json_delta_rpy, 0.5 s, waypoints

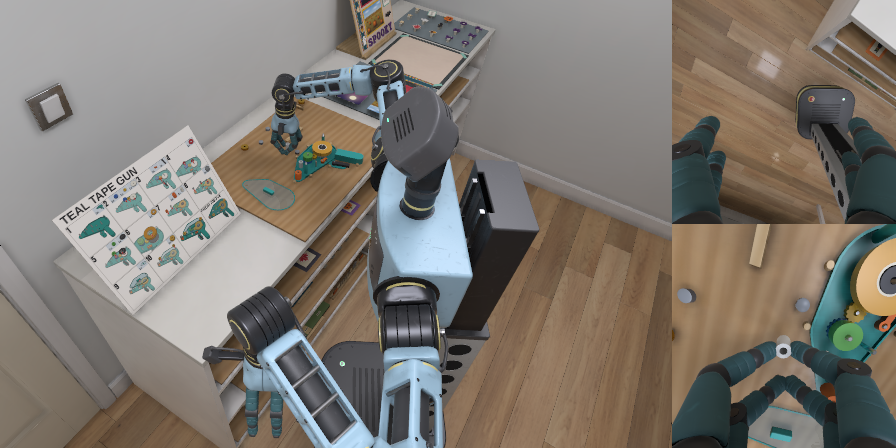R 374 -566 69, 1 -1 -100, -98 21 -1, 8, tips 18 -12 130, 19 12 130, -19 7 130, -19 -4 130. L 302 329 297, 0 0 -100, 0 -100 0, 112, tips 19 66 131, 19 -66 131, -19 -66 131, -19 66 131. Base. Camera 227 640 1064, -2 -66 -75, -100 -3 6

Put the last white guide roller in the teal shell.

{"right": {"position": {"x": -91.0, "y": 29.6, "z": 9.4}, "rotation": {"roll": 0.7, "pitch": 0.6, "yaw": 38.5}, "grip": 0.00, "thumb": {"thumb_x": 0.0, "thumb_y": 8.7, "thumb_z": -3.3}, "index": {"index_x": 0.0, "index_y": -13.3, "index_z": -5.8}, "middle": {"middle_x": 0.0, "middle_y": -12.6, "middle_z": -6.6}, "ring": {"ring_x": 0.0, "ring_y": 14.1, "ring_z": -7.6}}, "left": {"position": {"x": -0.1, "y": 0.1, "z": 0.0}, "rotation": {"roll": -0.1, "pitch": 0.0, "yaw": 0.0}}, "base": {"forward": -0.1, "left": -0.1, "turn_left": 0.0}}
